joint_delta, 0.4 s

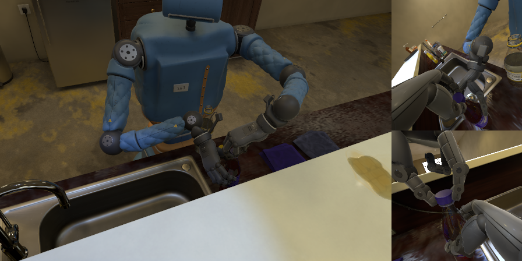R joints 55 27 -60 121 6 -81 121, 572 -30 117, 44 65 -62, 83 -55 1, 49, tips 18 13 124, 26 78 124, 6 80 124, -15 76 121. L joints 101 10 -73 62 110 -81 -47, 567 -32 219, 0 0 -100, 19 98 0, 20, tips 22 -30 123, 25 -69 125, 6 -64 124, -14 -43 56. Torso joints 274. Camera 1040 -462 923, -61 35 -71, 41 91 10

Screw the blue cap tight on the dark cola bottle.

R499506503499511514496485t498529494i501487498m500492500r498498499 L527565442640424626780502t500501500i500499500m500499500r500500500
